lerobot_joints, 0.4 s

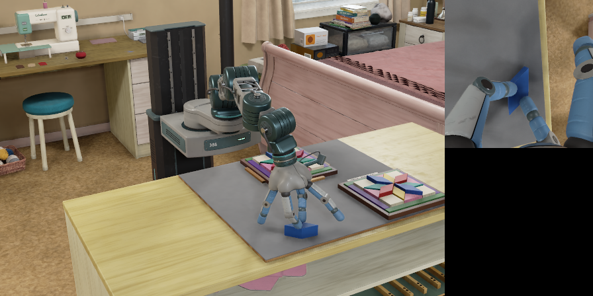R joints -7 24 61 43 -30 66 62, 785 -58 56, 19 15 -97, 63 -77 0, 14, tips 0 -17 158, 108 0 150, 0 15 158, -108 0 151. Torso joints 590. Base. Camera 1927 -815 825, -83 40 -38, 44 90 -3
{"j1.pos": -6.6, "j2.pos": 23.6, "j3.pos": 60.7, "j4.pos": 42.7, "j5.pos": -29.7, "j6.pos": 65.9, "j7.pos": 62.1, "grip.pos": 9, "thumb_x.pos": 0.0, "thumb_y.pos": -17.3, "thumb_z.pos": 157.7, "index_x.pos": 107.7, "index_y.pos": 0.0, "index_z.pos": 150.1, "middle_x.pos": 0.0, "middle_y.pos": 15.4, "middle_z.pos": 157.8, "ring_x.pos": -107.6, "ring_y.pos": 0.0, "ring_z.pos": 150.9, "t1.pos": 589.9, "forward.pos": 0.0, "left.pos": 0.0, "turn_left.pos": 0.0}

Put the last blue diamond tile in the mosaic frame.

{"j1.pos": -2.8, "j2.pos": 19.2, "j3.pos": 59.2, "j4.pos": 41.1, "j5.pos": -33.3, "j6.pos": 68.5, "j7.pos": 66.7, "grip.pos": 0, "thumb_x.pos": 0.0, "thumb_y.pos": -10.3, "thumb_z.pos": 154.7, "index_x.pos": 100.6, "index_y.pos": 0.0, "index_z.pos": 154.1, "middle_x.pos": 0.0, "middle_y.pos": 7.6, "middle_z.pos": 153.9, "ring_x.pos": -102.8, "ring_y.pos": 0.0, "ring_z.pos": 153.1, "t1.pos": 589.9, "forward.pos": 0.1, "left.pos": 0.0, "turn_left.pos": 0.0}
